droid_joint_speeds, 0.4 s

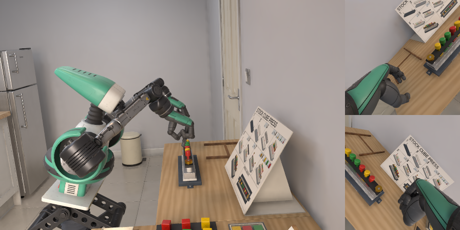R joints 149 68 -97 123 97 -81 42, 466 -190 187, 1 0 -100, 96 27 1, 0, tips 21 44 80, 17 47 124, 6 44 74, -10 40 66, -22 38 59. L joints 144 88 -94 126 96 -83 25, 448 292 153, 0 0 -100, -97 26 0, 36, tips 15 -21 124, 23 -72 125, 6 -72 125, -10 -40 66, -21 -39 60. Torso joints 130. Base. Camera 468 -1352 544, -3 98 -21, 100 1 -7

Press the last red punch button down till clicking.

[0.00, 0.02, 0.00, 0.00, 0.00, 0.00, -0.02, 1.00, 0.000, 0.000, 0.000, 0.000, 0.000, 0.000, 0.000, 0.000, 0.000, 0.000, 0.000, 0.000, 0.000, 0.000, 0.000, 0.00, 0.00, 0.00, 0.00, 0.00, 0.00, 0.01, 0.63, 0.000, 0.000, 0.000, 0.000, 0.000, 0.000, 0.000, 0.000, 0.000, 0.000, 0.000, 0.000, 0.000, 0.000, 0.000, 0.000, 0.000, 0.000, 0.000]
